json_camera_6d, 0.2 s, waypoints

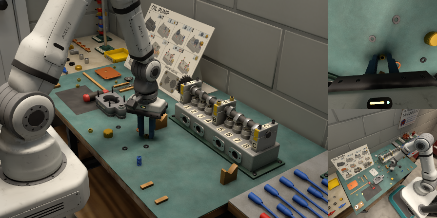R -55 77 1290, -1 88 48, -93 -18 31, 24. Base. Camera 709, 1 -88 -48
{"arm": {"position": [-0.055, 0.077, 1.290], "rotation": [-0.363, 0.440, -0.821, -0.932, -0.185, 0.313], "gripper": 0.024}, "base": [0.000, 0.000, 0.000]}

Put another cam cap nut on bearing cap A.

{"arm": {"position": [-0.056, 0.079, 1.290], "rotation": [-0.363, 0.443, -0.820, -0.932, -0.182, 0.314], "gripper": 0.006}, "base": [0.000, 0.000, 0.000]}
